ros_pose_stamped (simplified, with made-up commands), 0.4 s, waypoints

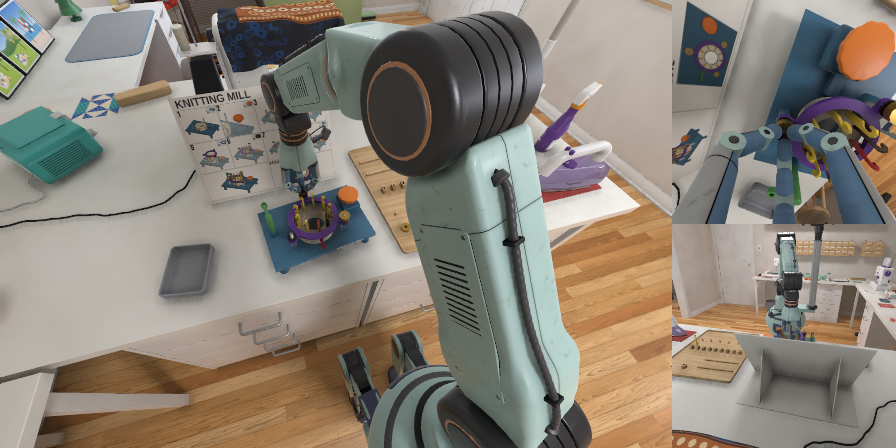R 517 138 134, 0 0 -100, -100 7 0, 8, tips 0 -11 147, 10 7 146, -11 7 147. Camera 49 189 642, 53 -16 -83, -30 -96 0
pose: {position: {x: 0.5168, y: 0.1381, z: 0.1345}, orientation: {x: -0.683, y: 0.730, z: 0.002, w: 0.000}}
gripper: {position: 0.0080}
thumb: {thumb_x: 0.0000, thumb_y: -0.0115, thumb_z: 0.1465}
index: {index_x: 0.0095, index_y: 0.0073, index_z: 0.1464}
middle: {middle_x: -0.0106, middle_y: 0.0068, middle_z: 0.1466}

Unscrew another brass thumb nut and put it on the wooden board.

pose: {position: {x: 0.5168, y: 0.1384, z: 0.1389}, orientation: {x: -0.559, y: 0.829, z: 0.003, w: 0.001}}
gripper: {position: 0.0100}
thumb: {thumb_x: 0.0000, thumb_y: -0.0121, thumb_z: 0.1470}
index: {index_x: 0.0115, index_y: 0.0055, index_z: 0.1471}
middle: {middle_x: -0.0110, middle_y: 0.0065, middle_z: 0.1474}
